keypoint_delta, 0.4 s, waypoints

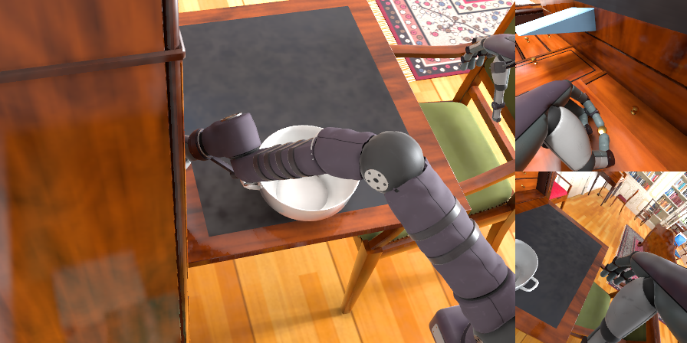R 492 934 872, 0 100 0, -25 0 97, 114, tips 15 -24 137, 21 109 141, 4 109 141, -13 110 136, -28 111 118. L -156 1204 807, -72 47 -51, 36 -37 -86, 1, tips 16 -29 121, 17 -54 123, 7 -35 71, -9 -33 63, -22 -33 57. Camera 1336, 6 82 58, 100 -7 0

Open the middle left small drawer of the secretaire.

R500500500500500500500500500 L584500522500502502503499495t501490496i502512494m500499496r500499496l500499496
